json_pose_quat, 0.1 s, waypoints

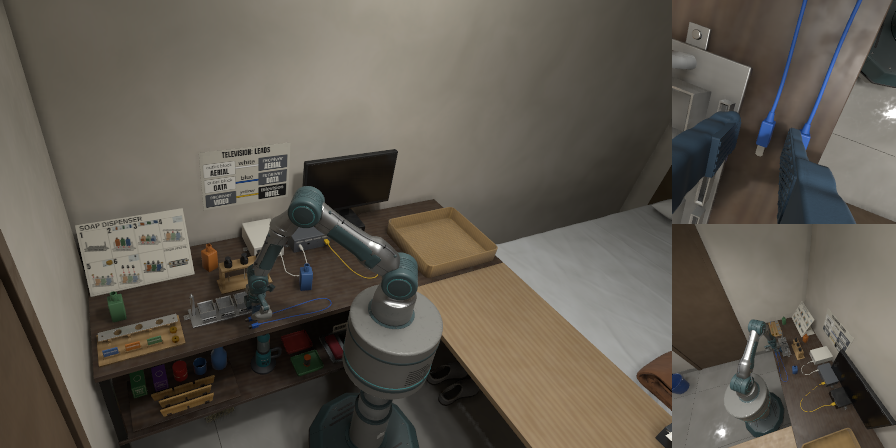R 401 372 45, 13 -2 -99, -99 10 -13, 40. Base. Camera -753 919 1454, 64 -50 -59, -55 -83 10
{"arm": {"position": [0.401, 0.372, 0.045], "rotation": [0.041, -0.670, 0.739, -0.053], "gripper": 0.040}, "base": [0.000, 0.000, 0.000]}

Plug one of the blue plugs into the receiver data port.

{"arm": {"position": [0.401, 0.371, 0.045]}, "base": [0.000, -0.001, 0.000]}
